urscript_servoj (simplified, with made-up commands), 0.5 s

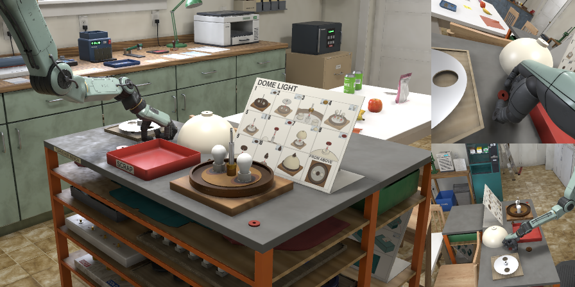R joints -44 16 64 -31 -55 73, 559 361 1, 4 17 -99, 97 -23 0, 24, tips 22 26 129, 22 86 131, 8 53 88, -14 49 78. Torso joints 836. Base. Camera 147 -1456 606, 32 90 -31, 94 -33 -1
servoj([-0.7623, 0.2845, 1.1103, -0.5480, -0.9582, 1.2698])
rq_move(201)
set_thumb([0.022, 0.026, 0.129])
set_index([0.022, 0.086, 0.131])
set_middle([0.008, 0.053, 0.088])
set_ring([-0.014, 0.049, 0.078])
set_torso([0.836])
set_base([0.000, 0.000, 0.0000])

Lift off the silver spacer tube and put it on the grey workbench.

servoj([-0.7625, 0.2654, 1.2183, -0.5191, -1.0344, 1.2166])
rq_move(204)
set_thumb([0.022, 0.027, 0.129])
set_middle([0.008, 0.052, 0.089])
set_ring([-0.014, 0.048, 0.079])
set_base([0.000, 0.000, 0.0003])
